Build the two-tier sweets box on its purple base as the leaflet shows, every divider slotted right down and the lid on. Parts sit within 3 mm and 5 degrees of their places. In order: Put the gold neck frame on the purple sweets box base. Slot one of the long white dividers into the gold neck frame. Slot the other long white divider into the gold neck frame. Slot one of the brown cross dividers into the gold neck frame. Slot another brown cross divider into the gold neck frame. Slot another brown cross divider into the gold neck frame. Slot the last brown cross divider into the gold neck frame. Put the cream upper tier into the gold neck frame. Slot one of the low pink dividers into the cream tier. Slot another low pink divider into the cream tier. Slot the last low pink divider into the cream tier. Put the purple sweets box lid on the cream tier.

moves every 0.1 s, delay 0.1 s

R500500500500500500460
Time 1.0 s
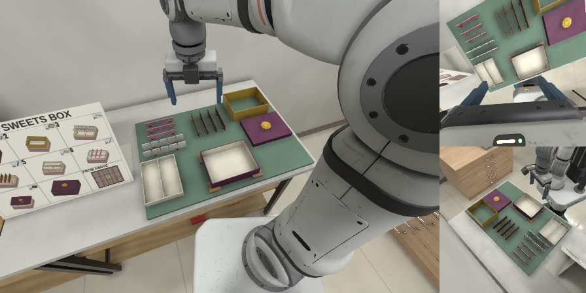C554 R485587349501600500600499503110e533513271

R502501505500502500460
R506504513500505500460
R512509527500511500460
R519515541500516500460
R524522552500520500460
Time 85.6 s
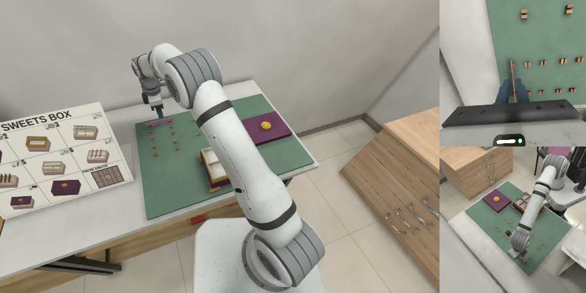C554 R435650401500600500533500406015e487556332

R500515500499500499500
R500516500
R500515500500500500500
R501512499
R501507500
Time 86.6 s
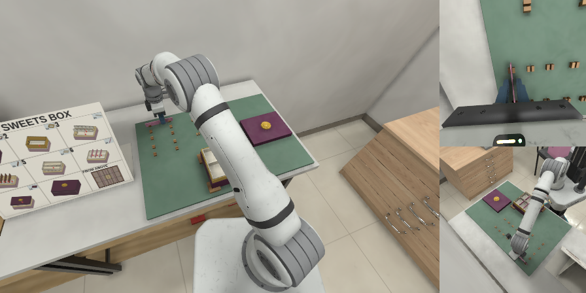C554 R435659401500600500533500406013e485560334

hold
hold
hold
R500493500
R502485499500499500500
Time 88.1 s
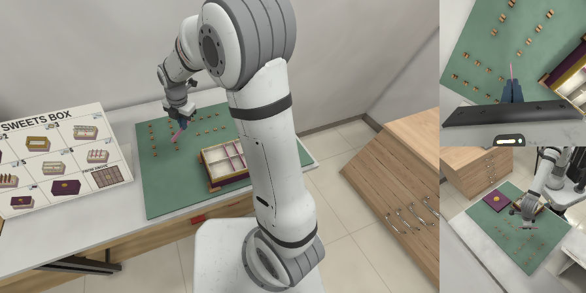C554 R470639369500600501593500464001e510525306

R545501459499468500500
R545500459499468500500
R544500460500469499500
R540500463500471499500
R530500473500478499500
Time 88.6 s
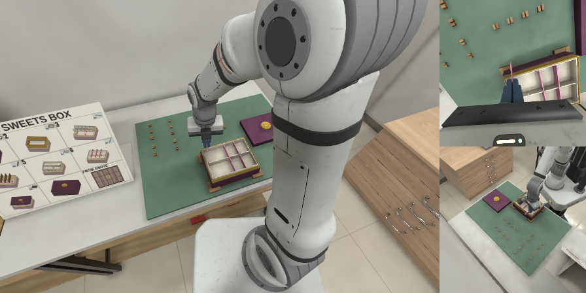C554 R493640347499600500598501521001e524516288

R520500483500486499500
R509501492499493499500
hold
R500500500
hold
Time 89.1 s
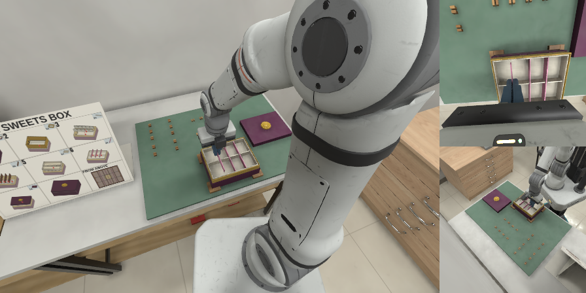C554 R498640343500600500594500534001e527515284

hold
hold
R501503500
R501506500500500499500
R501508500
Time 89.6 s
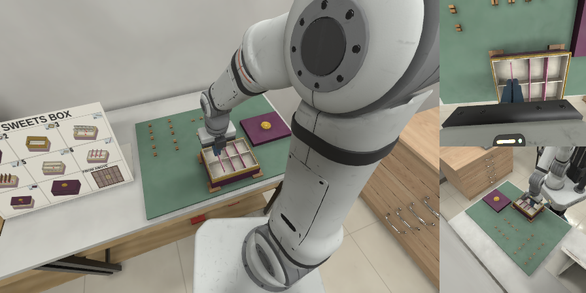C554 R498641343500600499594500533001e527515284

R500509501
R500510500
R500510500
R500510500
R501509500
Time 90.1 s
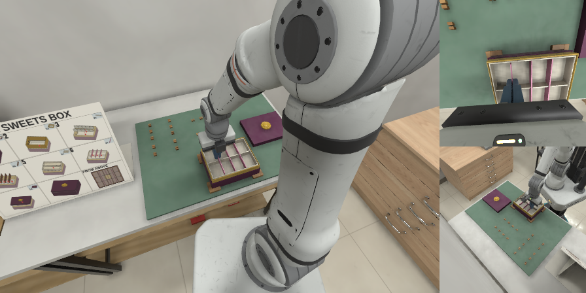C554 R498646343501600499594499533001e525517289

R501508500
R500506500
hold
hold
R500502500500500500514
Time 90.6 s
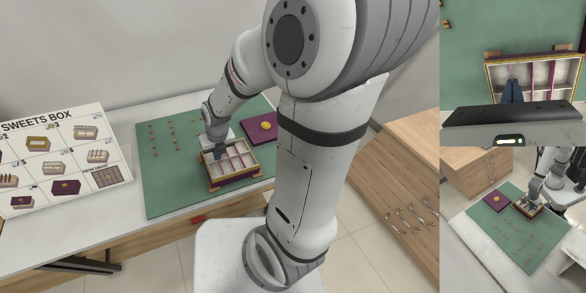C554 R499648343501600499594499533001e524517291

hold
hold
hold
hold
hold
R500491500
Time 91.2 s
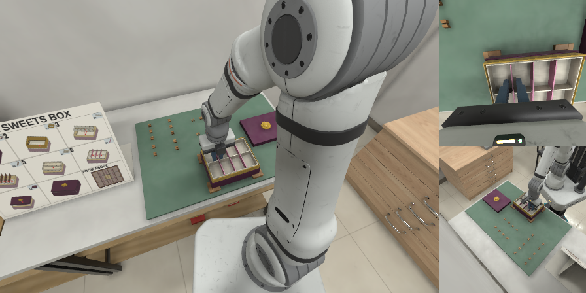C554 R499649343501600499594499533015e524517291

R501482500
R506479504
R513483511500500500539
R525490523
R536496532
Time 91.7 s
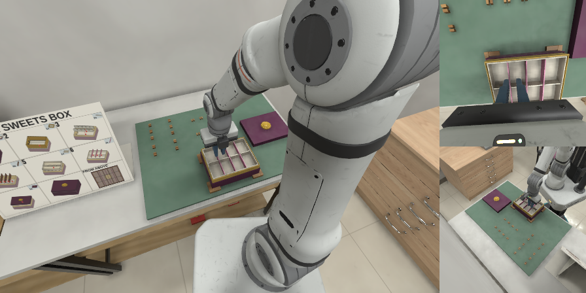C554 R502641346501600499594500533018e528516287

R543500538500500500500
R545501540
R546501541
R547501541
R547503541
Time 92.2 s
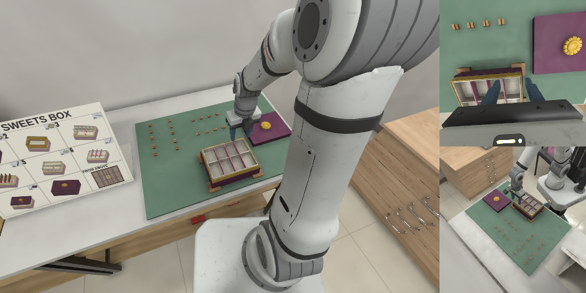C554 R525641366500600499594501533054e533519300

R547505541
R545508539501500500500
R542509536
R532507528501500499500
R520505518
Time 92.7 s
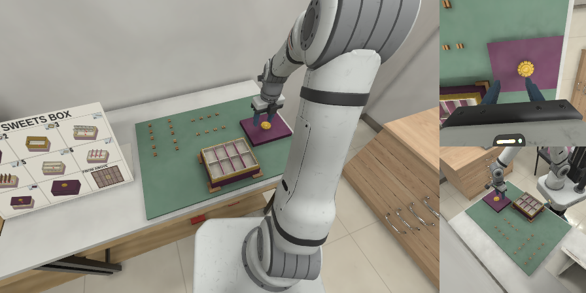C554 R548644386499600499594501533054e542527316

R509503508
R503501503
hold
hold
R499505500
